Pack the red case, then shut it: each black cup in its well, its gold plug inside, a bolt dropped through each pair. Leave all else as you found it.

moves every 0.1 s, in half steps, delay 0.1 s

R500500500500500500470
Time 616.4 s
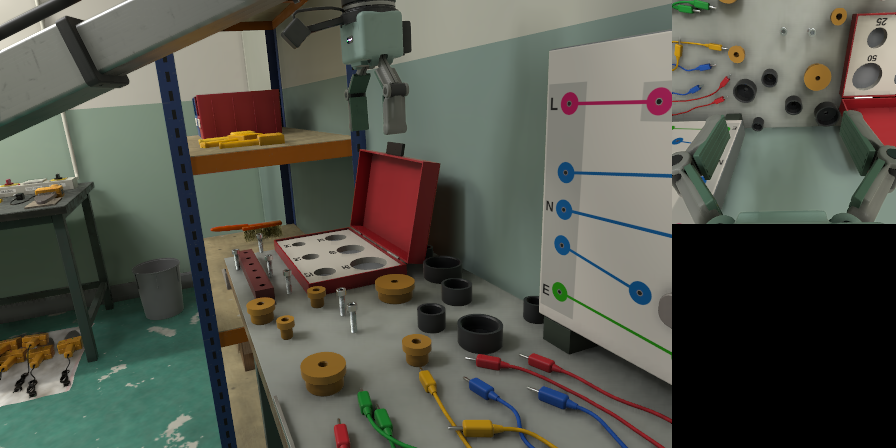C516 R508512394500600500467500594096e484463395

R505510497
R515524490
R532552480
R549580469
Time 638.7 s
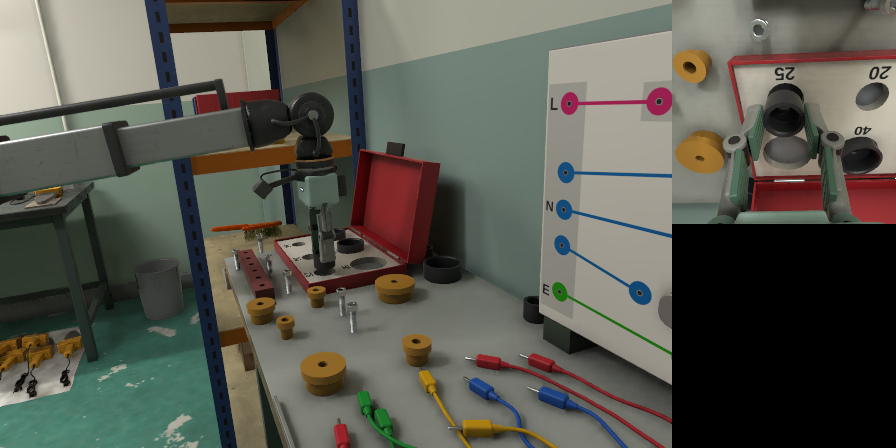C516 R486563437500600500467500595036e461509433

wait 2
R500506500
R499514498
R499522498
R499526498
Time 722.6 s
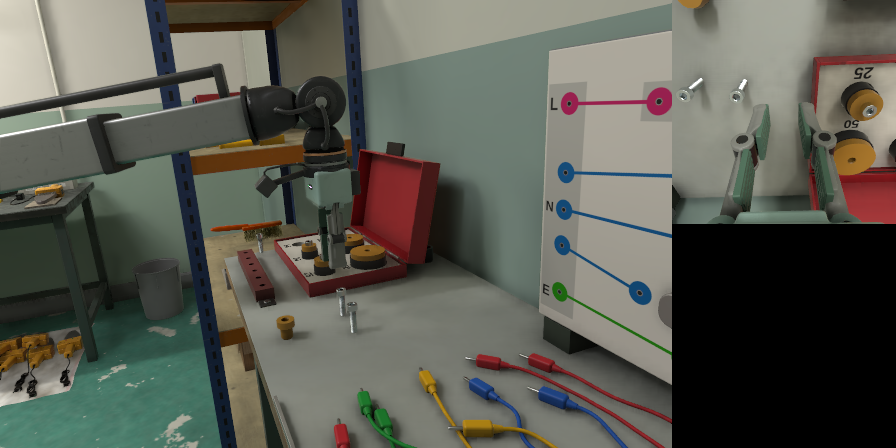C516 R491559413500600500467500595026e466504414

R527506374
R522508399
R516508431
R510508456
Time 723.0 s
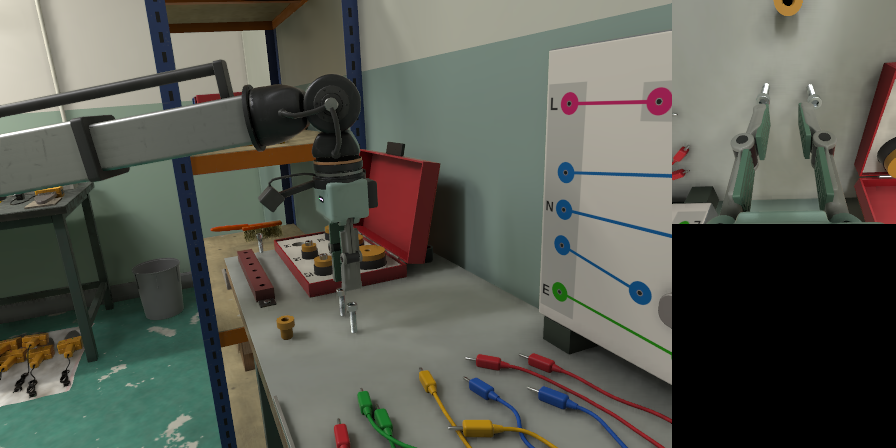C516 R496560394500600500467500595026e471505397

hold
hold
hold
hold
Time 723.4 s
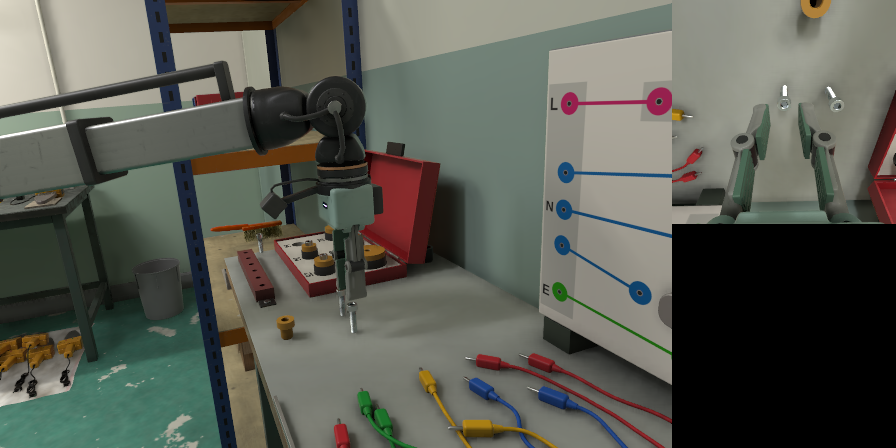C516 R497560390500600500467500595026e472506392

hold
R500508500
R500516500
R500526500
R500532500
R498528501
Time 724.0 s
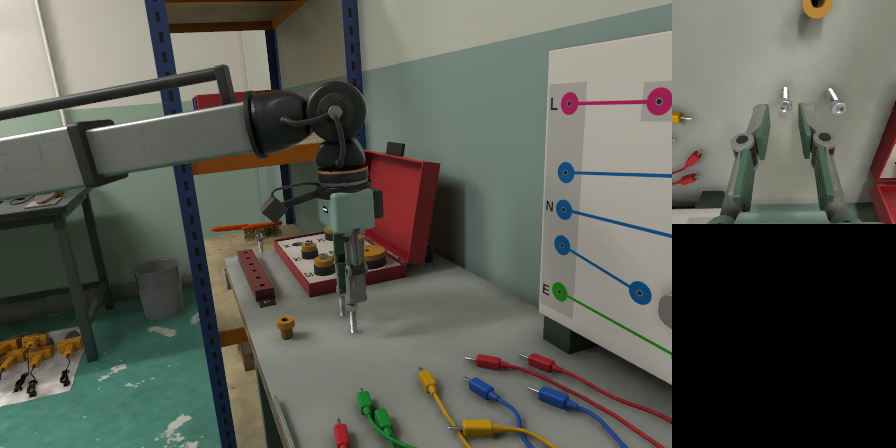C516 R497562390500600500467500595026e472507392

R498520501
R500512500
R500506500
hold
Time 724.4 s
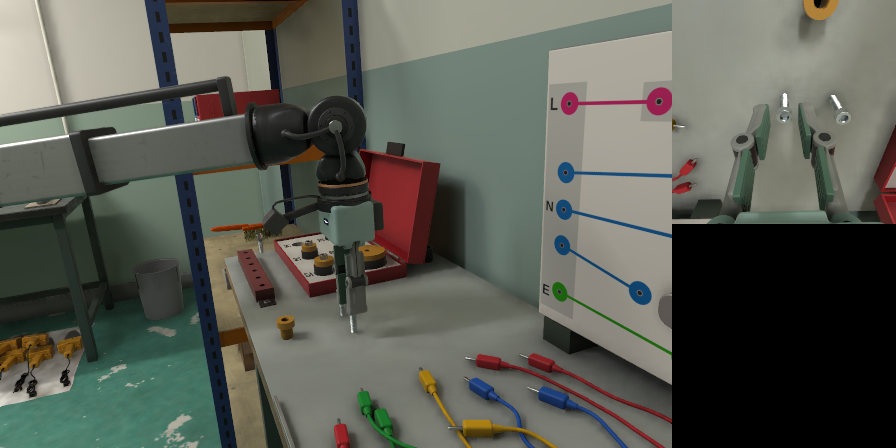C516 R496566390500600500467500595026e472511392

hold
hold
R500500500500500500473
hold
hold
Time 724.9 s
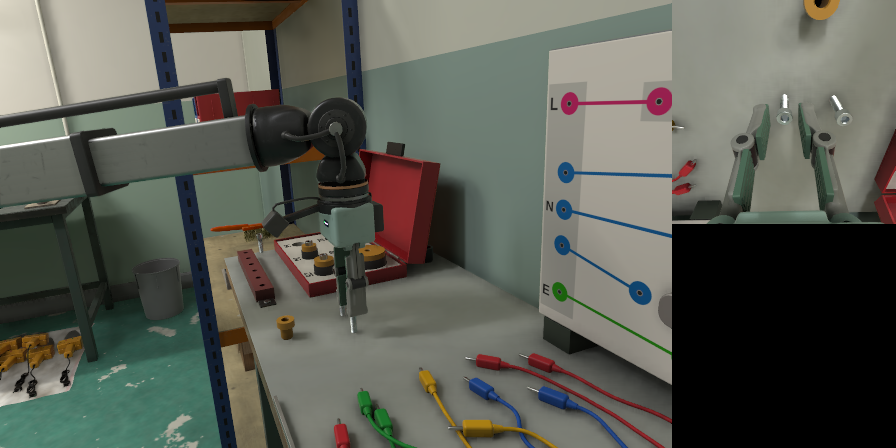C516 R496566390500600500467500595024e472511392

hold
hold
hold
R500492500
R501478502
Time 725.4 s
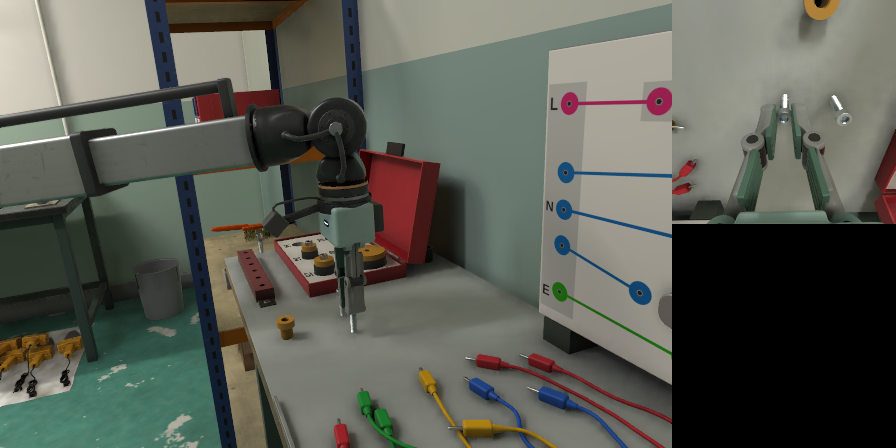C516 R496566390500600500467500595013e472511392

R502456515
R507436541
R511428574
R517432603
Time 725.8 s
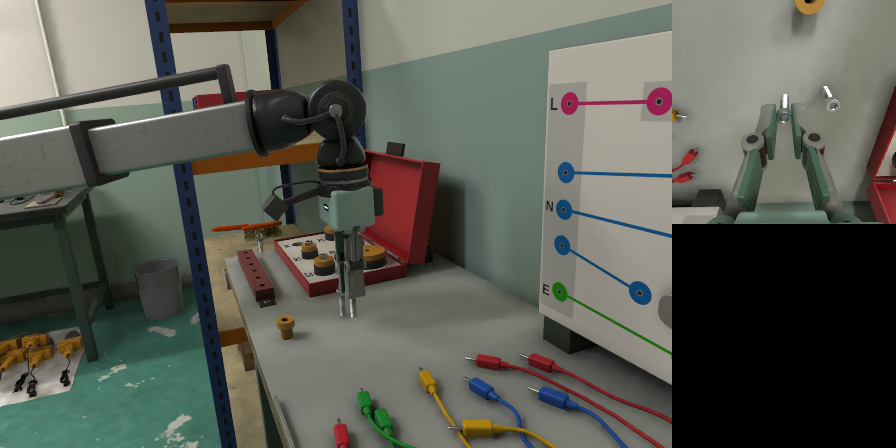C516 R497561391500600500468500595013e472507393

R520446622
R523460634
R523474642
R524482643
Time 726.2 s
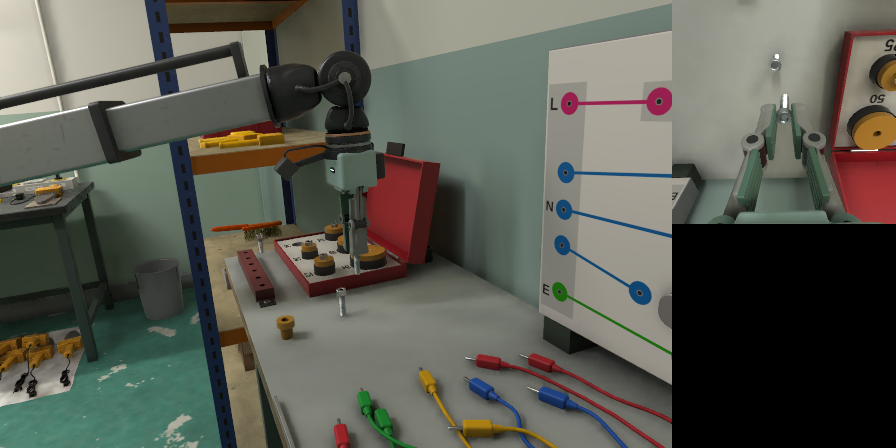C516 R500552411500600499467500595013e475499408

R522490644
R522498640
R518506623
R515512599
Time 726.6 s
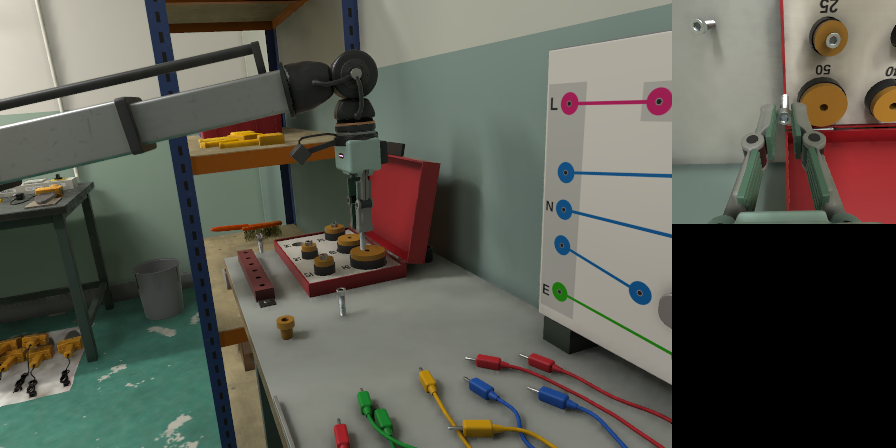C516 R503550432500600499468500595013e478497427

R511514571
R507514545
R505512523
hold
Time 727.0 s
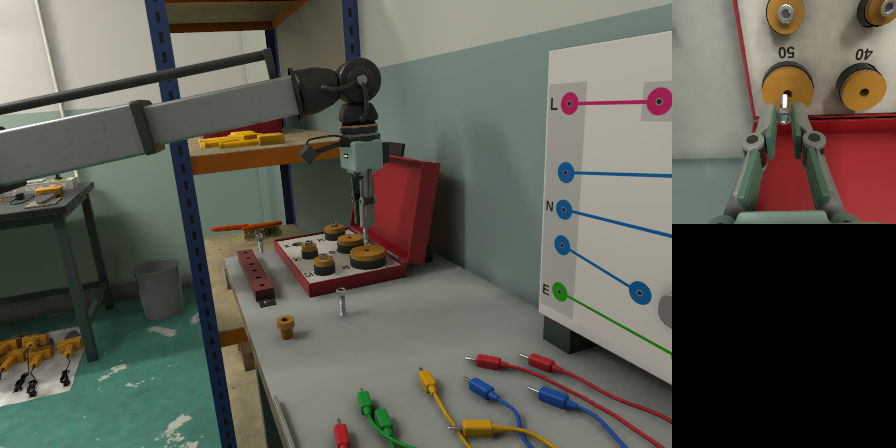C516 R505552442500600500467500595013e481498439

hold
hold
hold
R500510500499500498500
R501520502496500498500
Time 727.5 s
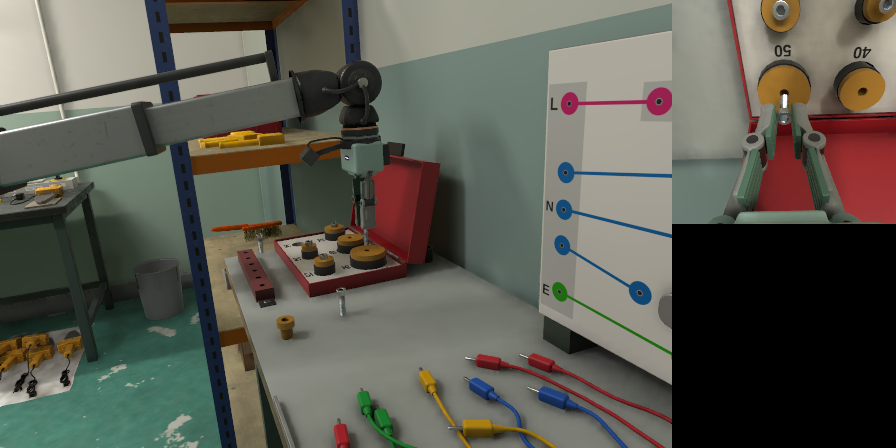C516 R505553444500600500467500595013e481499439

R501532502
R499540503
R500544500
R500544500
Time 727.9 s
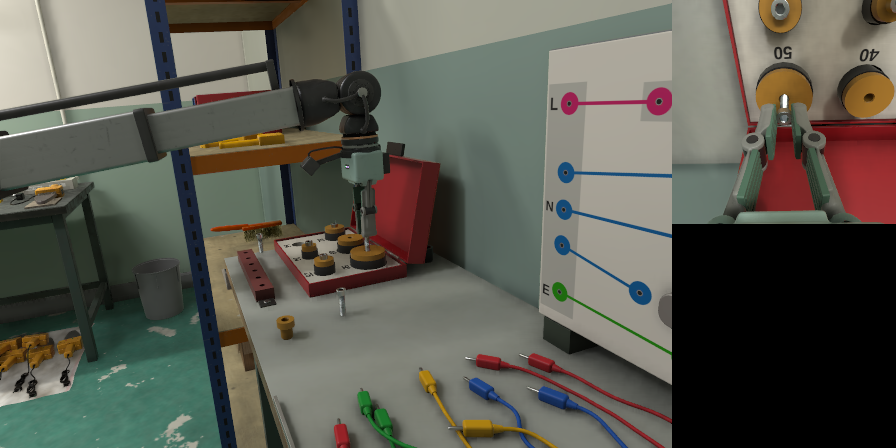C516 R505557444501600498467502595013e480502440

R500538500
R500530500
R500518500
hold
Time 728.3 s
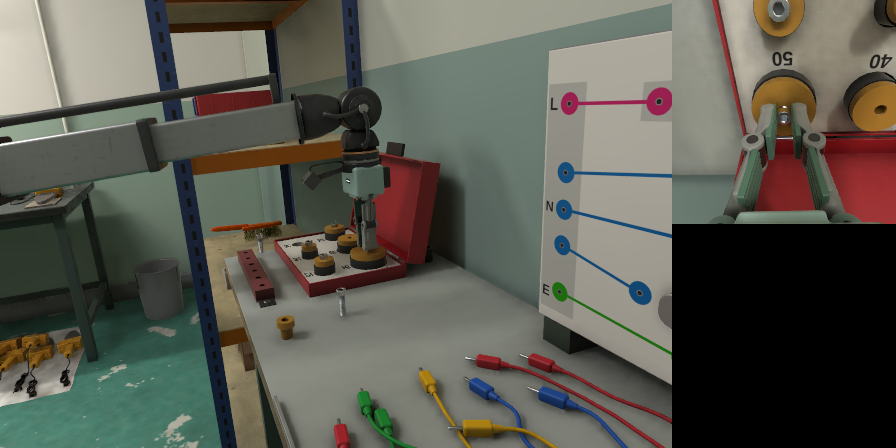C516 R505563444501600498467502595013e480508441

hold
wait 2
R500500500500500500513
hold
hold
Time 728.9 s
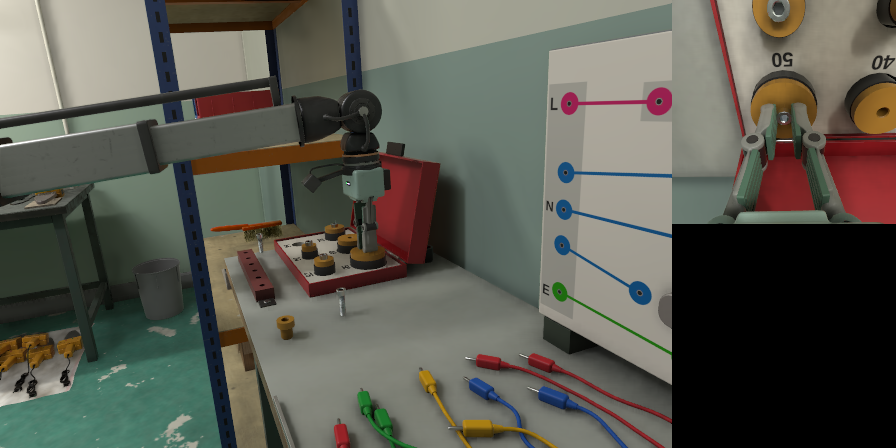C516 R505564444501600498467502595013e480509441

hold
hold
hold
R500494500
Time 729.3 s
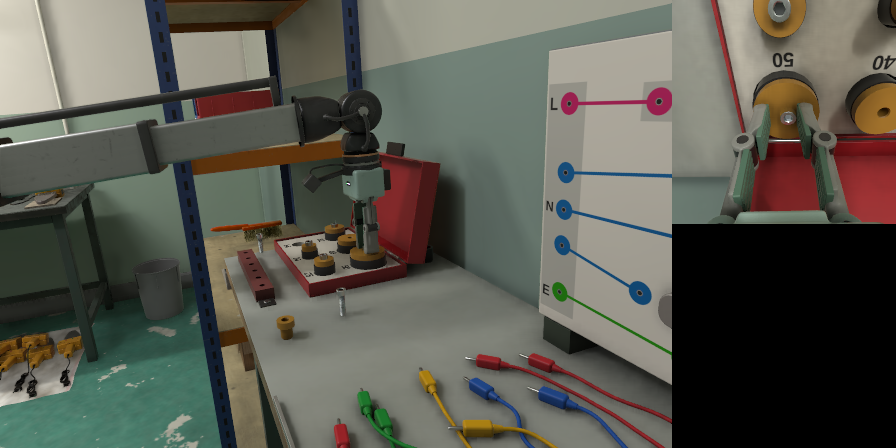C516 R505564444501600498467502595026e480509441

R499484498
R496476486
R489472467
R481476439
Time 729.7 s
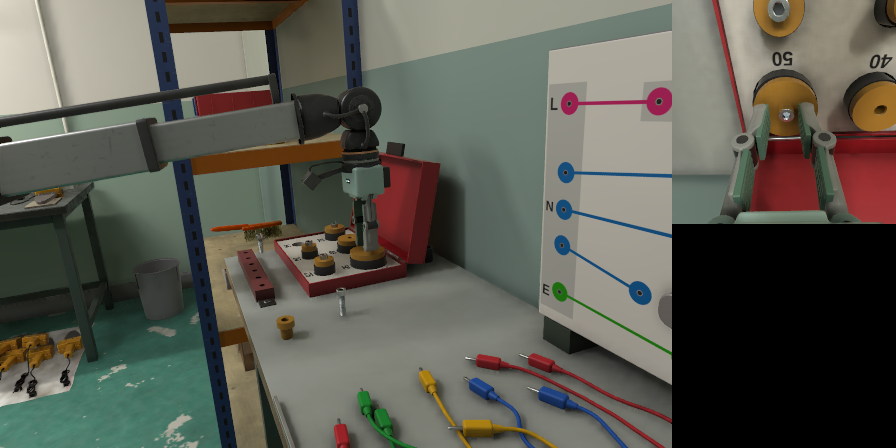C516 R505563444501600498467502595026e480507440

R471482409501500502500
R465490385
R460494369503500501500
R460498365
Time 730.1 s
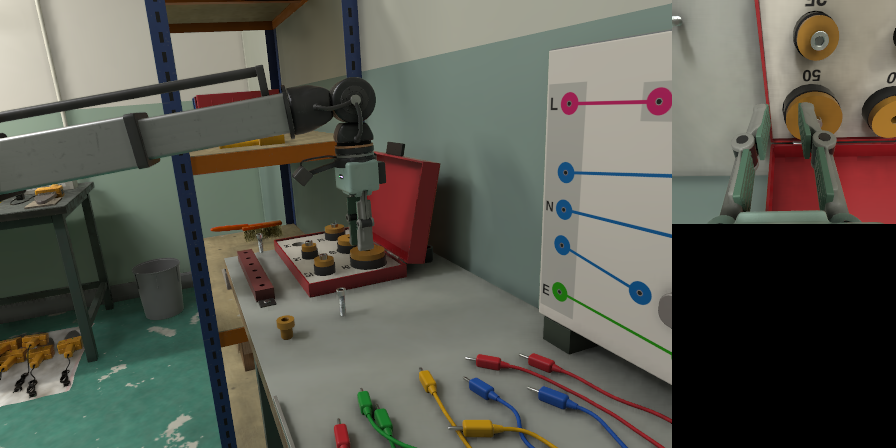C516 R502559433500600499467502595026e477505430

R459502367
R464506383
R471508405
R478508431
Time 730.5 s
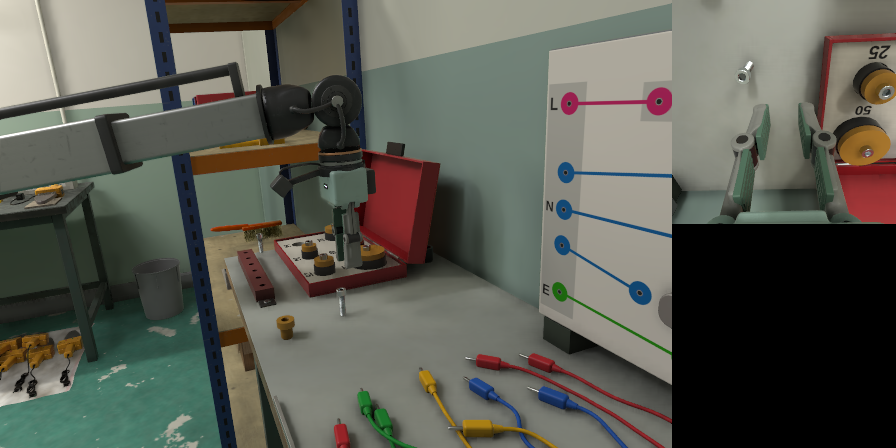C516 R496559413501600500467500595026e471505412

R486508455
R492506472
hold
R500502496501500502500
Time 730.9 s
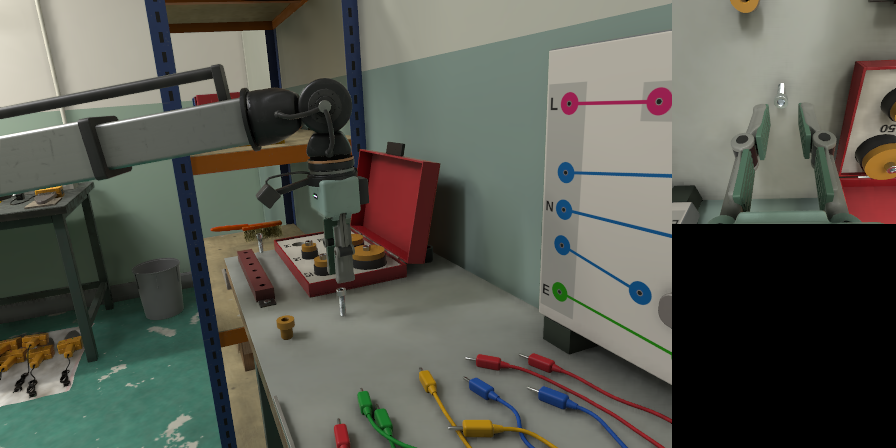C516 R493560404501600500468500595026e468506404

hold
hold
R500500500500500500500
hold
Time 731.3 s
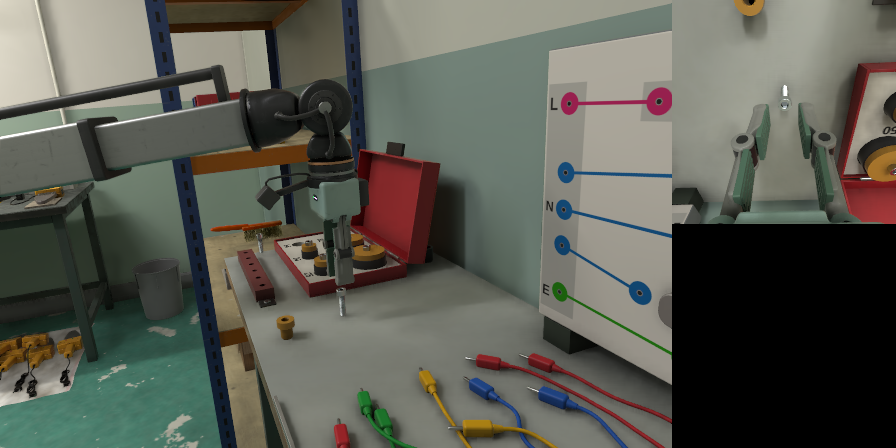C516 R493560403500600500467500595026e468506403

R500504500
R498512501
R498522501
R498530501
R500530500
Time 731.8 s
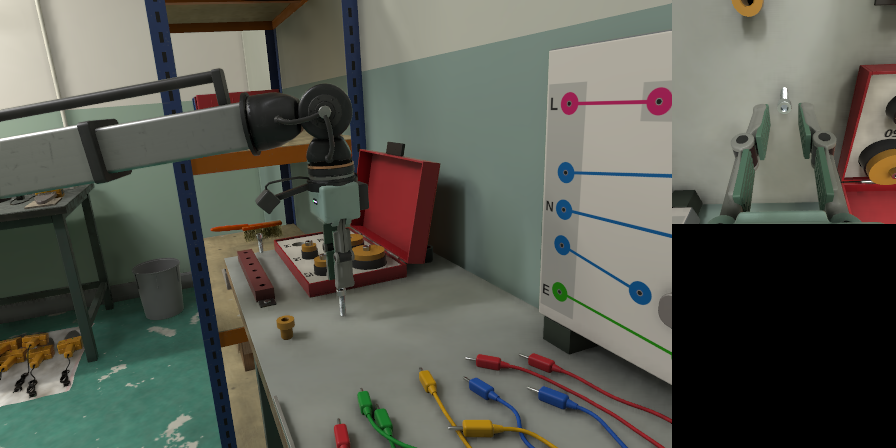C516 R493562403500600500467500595026e468507404

R500524500
R500516500
hold
hold
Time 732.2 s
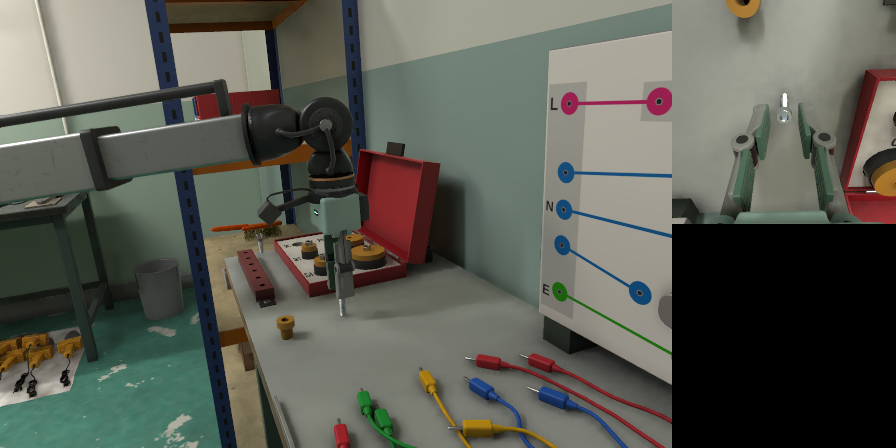C516 R493566403500600500467500595026e468511404

hold
hold
R500500500500500500474
hold
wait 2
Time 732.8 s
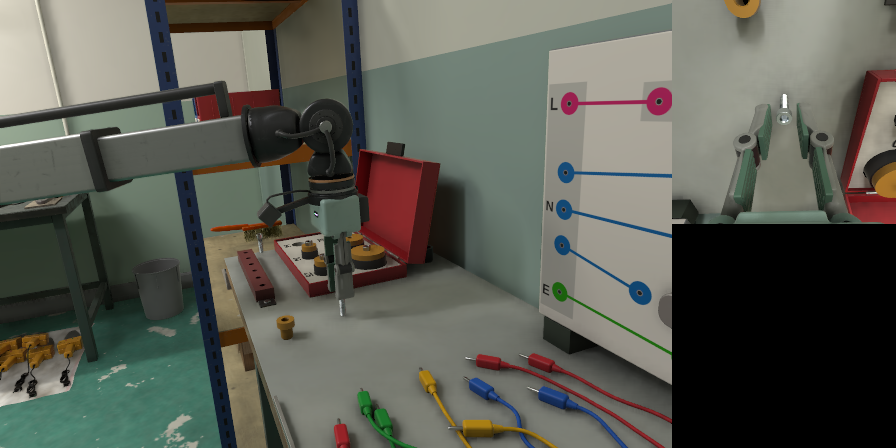C516 R493566403500600500467500595023e468511404

hold
hold
R501490502
R500474504
R502452522
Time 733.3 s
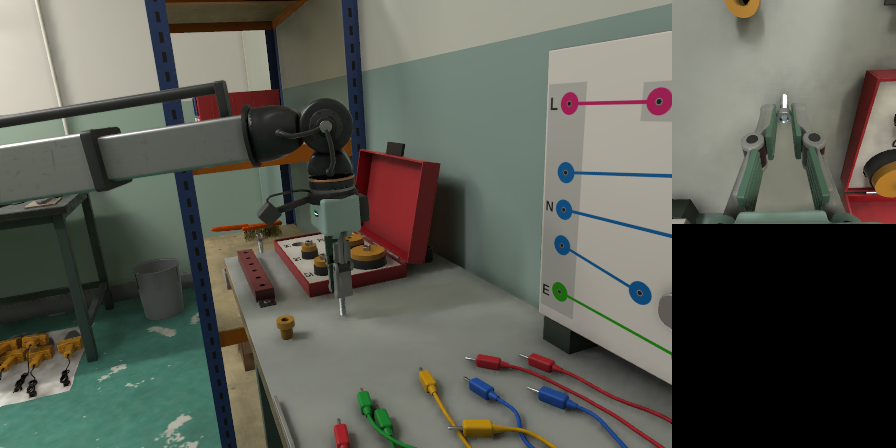C516 R493566403500600500467500595013e468511404

R505434553
R507428590
R509436620
R512448639
